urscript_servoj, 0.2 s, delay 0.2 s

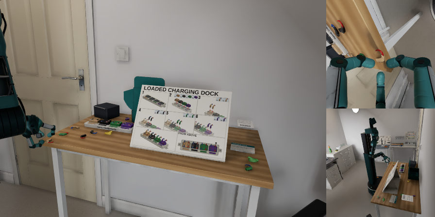R joints -65 -33 120 -69 -97 -50, 306 42 22, 64 2 -76, -46 81 -37, 28, tips 0 -22 136, 19 11 136, -19 11 137. Torso joints 691. Base. Camera -416 -767 446, 91 31 -27, 33 -94 3
servoj([-1.1376, -0.5692, 2.0938, -1.2062, -1.6849, -0.8785])
rq_move(207)
set_thumb([0.000, -0.022, 0.136])
set_index([0.019, 0.011, 0.136])
set_middle([-0.019, 0.011, 0.137])
set_torso([0.691])
set_base([0.000, 0.000, 0.0000])

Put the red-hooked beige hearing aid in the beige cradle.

servoj([-1.1796, -0.6233, 2.0603, -1.2360, -1.6339, -0.7078])
set_thumb([0.000, -0.023, 0.136])
set_middle([-0.019, 0.011, 0.136])
set_base([0.000, 0.000, 0.0004])
